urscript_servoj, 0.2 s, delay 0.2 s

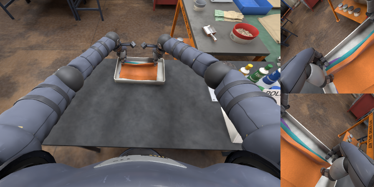R joints 66 11 -77 43 54 -54 35, 705 -97 899, -17 1 -99, 98 7 -17, 16, tips 15 25 124, 15 69 125, 7 44 72, -10 40 66, -21 39 59. L joints 62 6 -57 35 45 -56 16, 717 107 900, -18 1 -98, -97 18 17, 15, tips 15 -26 124, 15 -68 125, 6 -44 72, -10 -40 64, -22 -39 59. Torso joints 811. Base. Head 0 60. Camera 117 0 1505, 50 0 -87, 0 -100 0
servoj([1.1499, 0.1833, -1.3515, 0.7508, 0.9360, -0.9436, 0.6073]) # right
rq_move(213) # right
set_thumb([0.015, 0.025, 0.124]) # right
set_index([0.015, 0.069, 0.125]) # right
set_middle([0.007, 0.044, 0.072]) # right
set_ring([-0.010, 0.040, 0.066]) # right
set_little([-0.021, 0.039, 0.059]) # right
servoj([1.0798, 0.1096, -0.9998, 0.6099, 0.7889, -0.9728, 0.2718]) # left
rq_move(214) # left
set_thumb([0.015, -0.026, 0.124]) # left
set_index([0.015, -0.068, 0.125]) # left
set_middle([0.006, -0.044, 0.072]) # left
set_ring([-0.010, -0.040, 0.064]) # left
set_little([-0.022, -0.039, 0.059]) # left
set_torso([0.811])
set_base([0.000, 0.000, 0.0000])
set_head([-0.0007, 1.0486])

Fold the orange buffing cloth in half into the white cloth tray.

servoj([1.1535, 0.1742, -1.3479, 0.7307, 0.9416, -0.9397, 0.5937]) # right
rq_move(214) # right
set_thumb([0.015, 0.026, 0.124]) # right
set_index([0.015, 0.068, 0.126]) # right
set_middle([0.007, 0.044, 0.075]) # right
set_ring([-0.010, 0.041, 0.067]) # right
servoj([1.0887, 0.0952, -0.9963, 0.5754, 0.7946, -0.9618, 0.2555]) # left
rq_move(215) # left
set_middle([0.006, -0.044, 0.074]) # left
set_ring([-0.010, -0.040, 0.066]) # left
set_little([-0.021, -0.039, 0.060]) # left
set_base([0.000, 0.000, 0.0001])
set_head([-0.0007, 1.0469])
